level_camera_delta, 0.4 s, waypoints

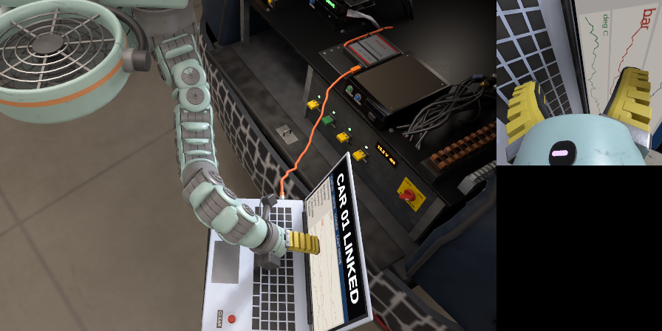R 102 809 332, 68 74 -3, 74 -68 -1, 79. Camera 866, 0 82 57, 100 0 0

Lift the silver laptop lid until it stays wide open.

R486523503502501511505
